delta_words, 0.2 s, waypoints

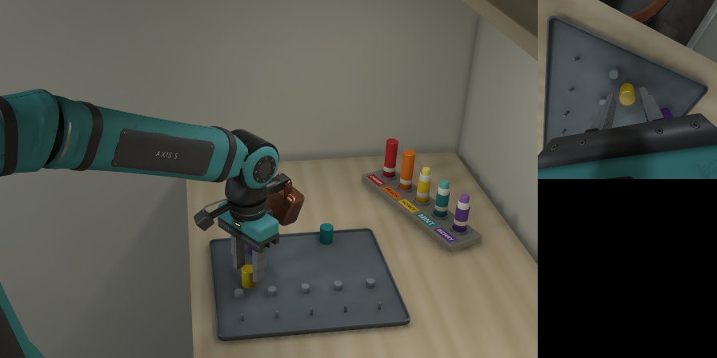R -36 782 1011, 0 100 0, -68 0 73, 42. Camera 823, 0 51 86, 100 0 0

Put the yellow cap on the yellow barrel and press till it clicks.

R down 9 tipaway 0
